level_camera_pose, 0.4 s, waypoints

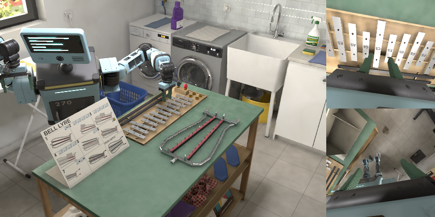R -703 759 1454, 0 100 0, -96 0 -29, 110. L 26 1038 1856, 0 100 0, -66 0 -76, 43. Base. Camera 1145, 0 51 86, 100 0 0
R324690614500600500404500471110 L507760714500600500434500424043 B500500500

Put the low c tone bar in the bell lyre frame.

L508777716499600500440499420037
